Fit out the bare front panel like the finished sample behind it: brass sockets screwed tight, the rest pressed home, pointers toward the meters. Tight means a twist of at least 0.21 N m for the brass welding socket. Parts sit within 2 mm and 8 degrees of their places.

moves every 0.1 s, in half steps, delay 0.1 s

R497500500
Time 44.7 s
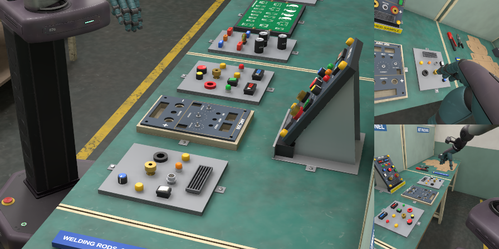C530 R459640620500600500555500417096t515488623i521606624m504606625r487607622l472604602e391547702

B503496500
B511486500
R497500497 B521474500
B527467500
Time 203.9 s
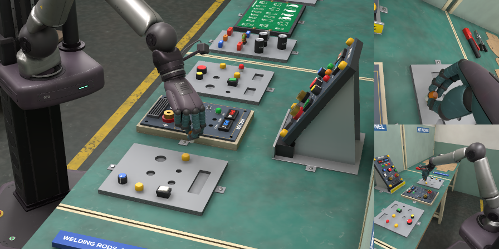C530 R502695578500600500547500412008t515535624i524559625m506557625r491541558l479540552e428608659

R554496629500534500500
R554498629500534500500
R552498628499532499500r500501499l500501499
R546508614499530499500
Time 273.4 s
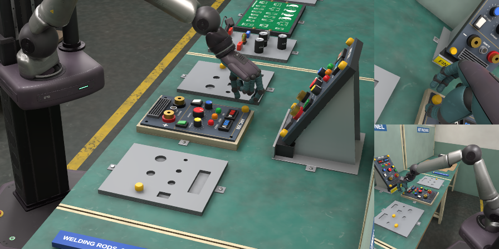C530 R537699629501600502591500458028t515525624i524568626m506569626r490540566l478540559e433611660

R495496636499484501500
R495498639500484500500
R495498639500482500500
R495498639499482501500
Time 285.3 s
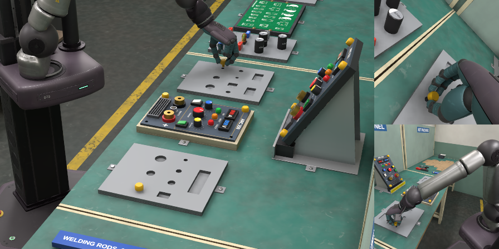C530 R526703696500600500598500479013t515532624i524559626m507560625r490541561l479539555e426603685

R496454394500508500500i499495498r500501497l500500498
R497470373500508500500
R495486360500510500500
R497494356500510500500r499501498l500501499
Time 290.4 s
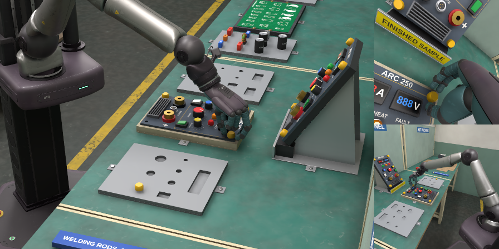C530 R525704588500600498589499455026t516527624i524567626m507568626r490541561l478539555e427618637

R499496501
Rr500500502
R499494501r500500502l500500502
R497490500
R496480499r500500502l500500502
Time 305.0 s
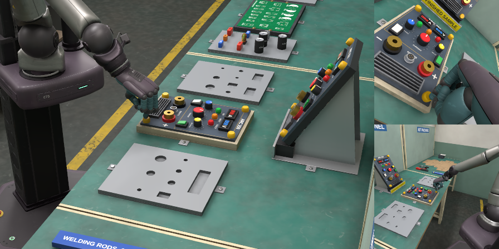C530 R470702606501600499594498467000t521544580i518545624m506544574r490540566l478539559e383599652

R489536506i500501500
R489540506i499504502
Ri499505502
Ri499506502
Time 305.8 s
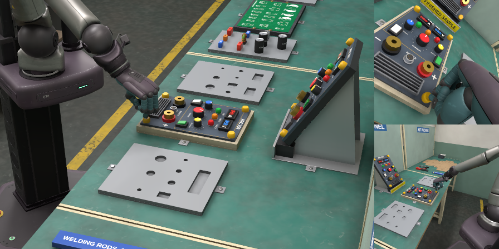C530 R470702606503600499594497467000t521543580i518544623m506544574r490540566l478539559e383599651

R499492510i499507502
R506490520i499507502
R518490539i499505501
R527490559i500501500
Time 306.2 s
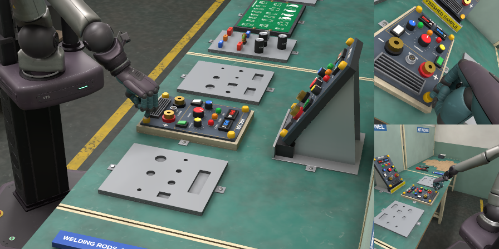C530 R470701608501600500594499467000t521544580i517552626m506544574r490540566l478539559e383598655

R533494570i500497499
R533498573
R528502560i500498500
R519506543i501496499
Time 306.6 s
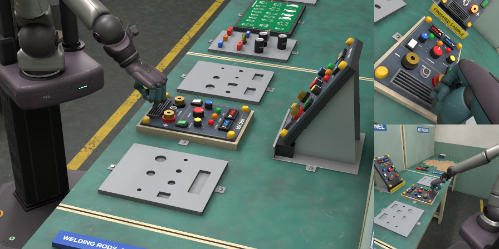C530 R475700618500600500594500467000t521544580i517550625m506544574r490540566l478539559e386596659

R510512524i500498499
R503514511i500499500
R499518504
R494518503i500499500
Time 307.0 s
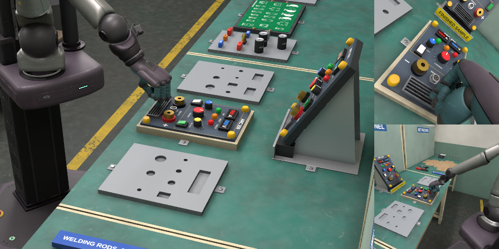C530 R478702622501600500594499467000t521544580i517547624m506544574r490540566l478539559e389596661

R493524504i500501501
R492530503
R490534504i499503501
R489538506i499503501
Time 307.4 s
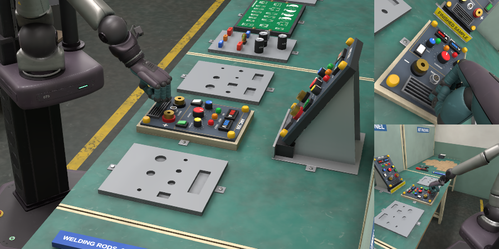C530 R478702622502600499594498467000t521544580i518544623m506544574r490540566l478539559e389596660

Ri499503501
R486538506i499504502
Ri499506502
R485538507
Ri498509503
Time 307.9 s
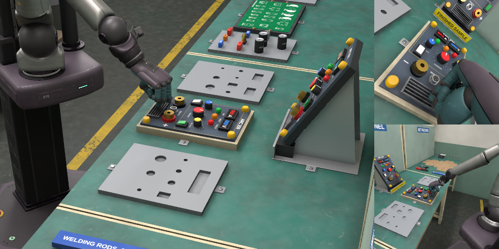C530 R478703622503600499594497467000t521544580i518543623m506544574r490540566l478539559e389596659

Ri498510503
R487534507
R489518506i499507502
R496500504i498511503
R501488501i498511503
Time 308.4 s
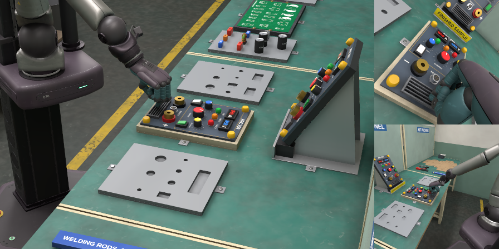C530 R478702622502600499594498467000t521543580i518545623m506544574r490540566l478539559e389596660

R511478497i499509503
R534478488i499509503
R551482482i500499500
R552494480i500495499
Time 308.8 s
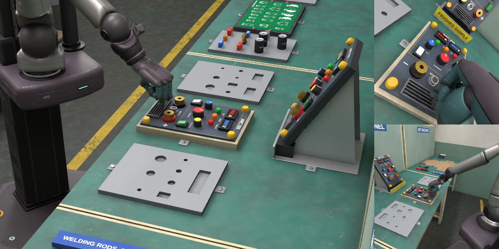C530 R480700621501600500594499467000t521544580i517554626m506544574r490540566l478539559e391596660

R541502486
R524508492
R510512496
R501518499
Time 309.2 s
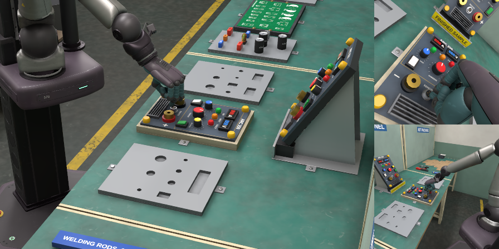C530 R487700619500600500594500467000t521544580i517548625m506544574r490540566l478539559e395598656

R496522502
R493528502i500499500
R490532504i500499500
R487536505
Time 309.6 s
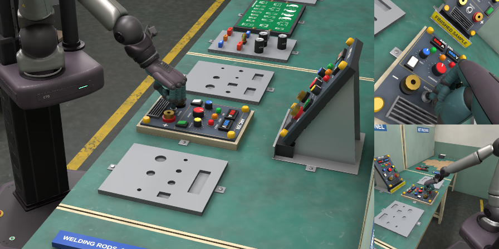C530 R488702618502600499594498467000t521544580i518545624m506544574r490540566l478539559e396598655

R486540506502500504500i499504501
R486542506i499504501
Ri499503501
hold
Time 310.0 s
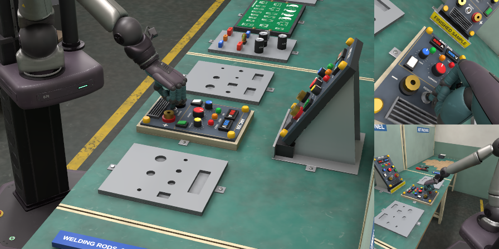C530 R488702618502600499594497467000t521543580i518544623m506544574r490540566l478539559e396598655

Ri499504502
Ri499506502
hold
R485538507i499509503
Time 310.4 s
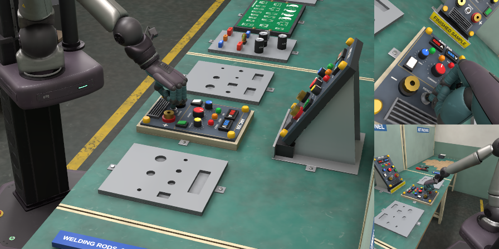C530 R488702618503600499594497466000t521544580i518543623m506544574r490540566l478539559e396598655

R486520506i498510504
R489500506i498511504
R492488509
R493480513
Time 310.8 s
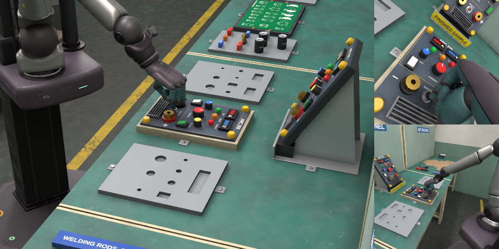C530 R487701619500600500594500467000t521544580i517549625m506544574r490540566l478539559e395598656

R491476530
R483476550i500498499
R476482571i501495499
R472490584i501495499
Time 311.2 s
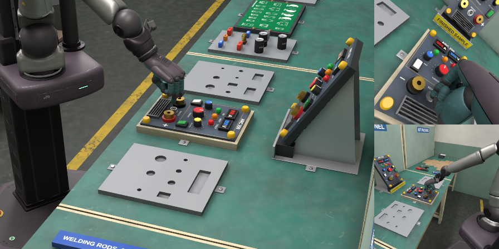C530 R485698625500600500594500467000t521544580i517551625m506544574r490540566l478539559e393596663

R474498585i501496499
R476506577i500498499
R482514557
R488518536
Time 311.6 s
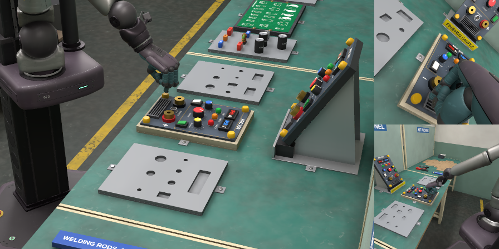C530 R482698638500600500594500467000t521544580i518546624m506544574r490540566l478539559e390594673

R492520517
R496520507i500502501
R497520503
R494518500
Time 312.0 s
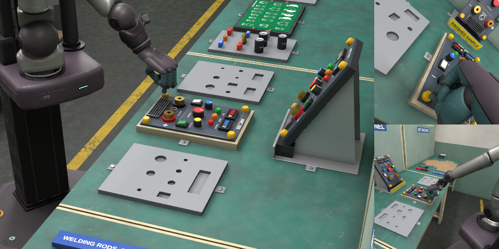C530 R481701640500600500594500467000t521544580i518546624m506544574r490540566l478539559e391594672

R493522502
R490528502i499504501
R490532502
R486536503i499504501
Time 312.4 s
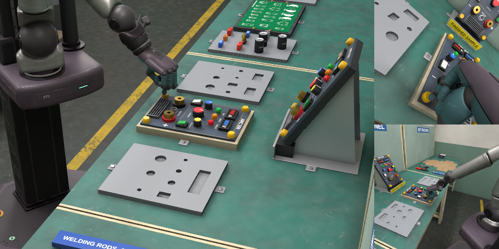C530 R482702640502600499594498467000t521543580i518543623m506544574r490540566l478539559e391594671

R486536503i499505502
Ri499506502
Ri498507503
hold
Ri498508503
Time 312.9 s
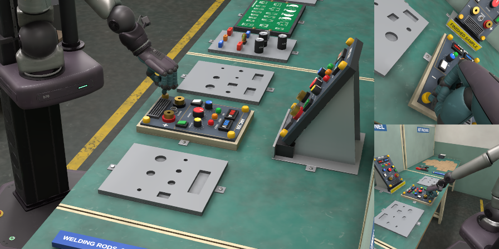C530 R482702639502600499594497466000t521543581i518542622m506544574r490540566l478539559e392594671

Ri498510503
R482532505i498511504
R485516505i498512504
R490498504i498512504
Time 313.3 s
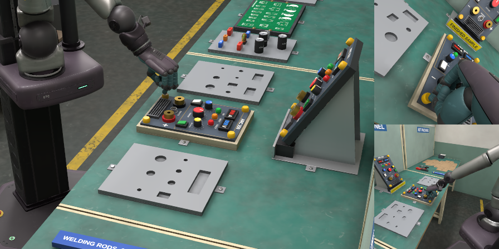C530 R482702640502600499594498466000t521544580i518543623m506544574r490540566l478539559e391594671

R496486502i497513504
R508478494i498512503
R529474484i498511503
R549476475i500499500
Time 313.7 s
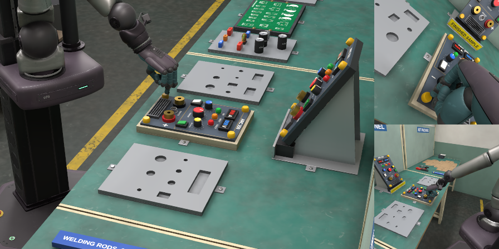C530 R482700639500600500594500467000t521544580i516554626m506544574r490540566l478539559e391594672

R573486464i501495499
R587494458i501493498
R587500458
R577506463
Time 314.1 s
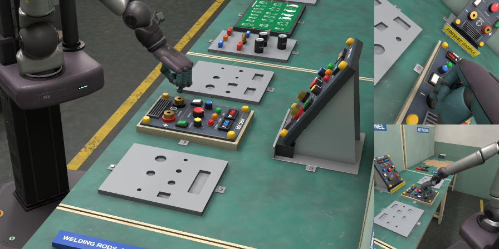C530 R494698634500600500594500467000t521544580i517548625m506544574r490540566l478539559e396595666

R556512473
R535518484
R515520493
R504520498
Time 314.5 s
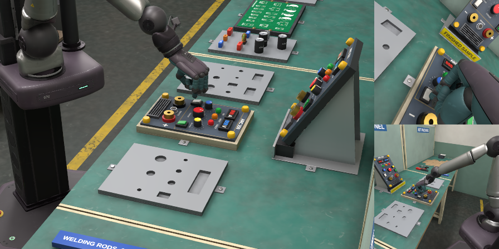C530 R503700630500600500594500467000t521544580i517547624m506544574r490540566l478539559e406599658

R499520499
R496520502
R493526502i500502501
R489532503i500502501
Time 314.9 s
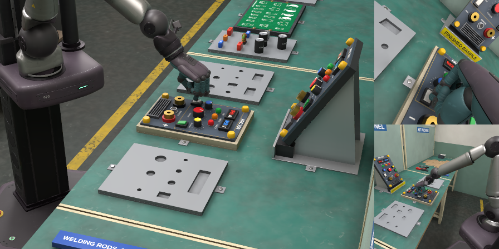C530 R504702629501600500594499467000t521544580i518544623m506544574r490540566l478539559e407599658

R487540502
R485546505i499505502
Ri499505502
hold
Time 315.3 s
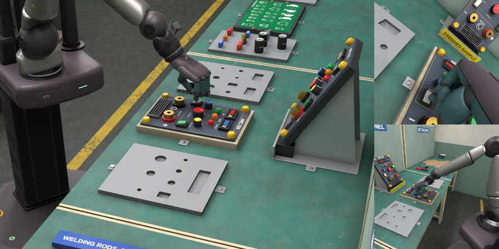C530 R504702629503600499594497467000t521544580i518543623m506544574r490540566l478539559e408599657

Ri499507502
hold
Ri498510503
R486544503i498511504
R486540503i498512504
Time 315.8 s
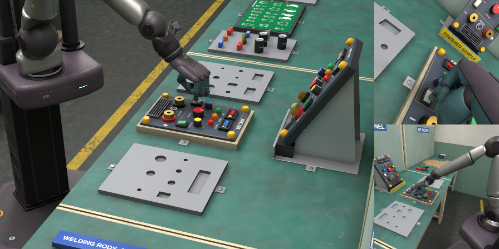C530 R504702629503600499594497467000t521543581i518543623m506544574r490540566l478539559e407600657

R490522502i498511503
R493500502i498510503
R499488499i498509503
R507478493i498509503
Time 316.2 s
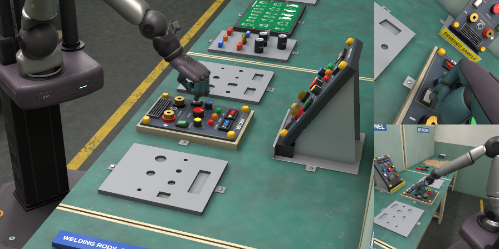C530 R503702630501600500594499467000t521544580i517547624m506544574r490540566l478539559e407600658

R525472480
R540476469i500502500
R542486468i501495499
R533498474i501494498
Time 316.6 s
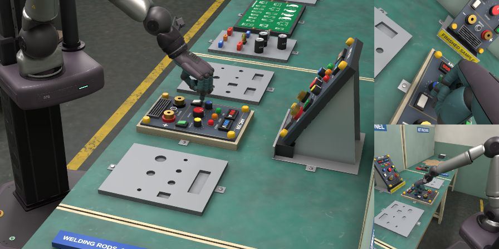C530 R507698627500600500594500467000t521544580i516554626m506544574r490540566l478539559e408600656

R521506484
R507512493
R500516497
R494520500i499503501
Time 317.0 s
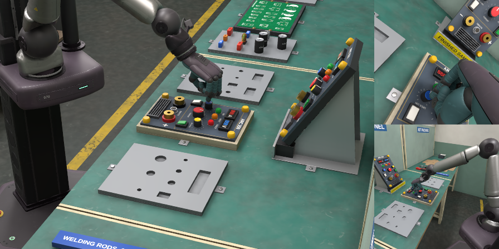C530 R511699624500600500594500467000t521544580i517547624m506544574r490540566l478539559e412602653

R493528502
R490534502i499504502
R487542502i499504502
R486546503i499503501
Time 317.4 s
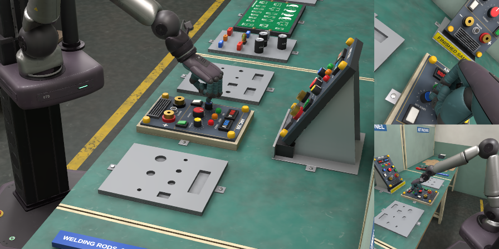C530 R512700623502600499594498467000t521544580i518545623m506544574r490540566l478539559e412602653

R483548503i499505502
Ri499506502
Ri499507503
Ri499508503
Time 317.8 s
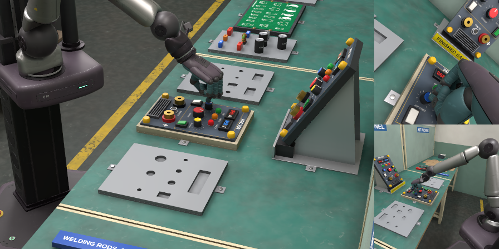C530 R512700623503600499594497467000t521544580i518543623m506544574r490540566l478539559e412603653

hold
hold
R489522503i498509503
R494500503e497502494
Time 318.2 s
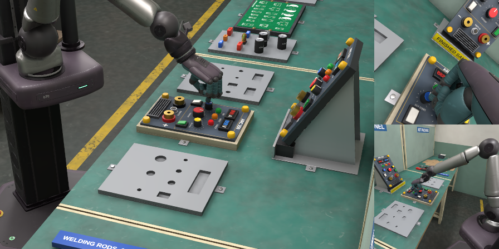C530 R512700623503600499594497467000t521544580i518544623m506544574r490540566l478539559e412603653

R500492497i498510503
R508488488
R522488474i498509502
R532492464i499503501
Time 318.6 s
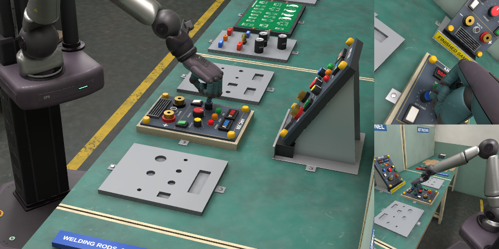C530 R512699623500600500594500467000t521544580i517551625m506544574r490540566l478539559e411603652

R532502467i501496499
R523512475i501496499
R510516487i501495499
R503518494
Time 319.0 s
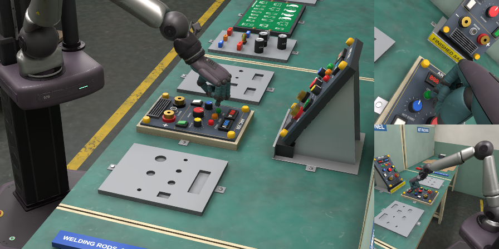C530 R517699618500600500594500467000t521544580i517550625m506544574r490540566l478539559e415606648

R497518497
R494518500
R493522502
R490528502
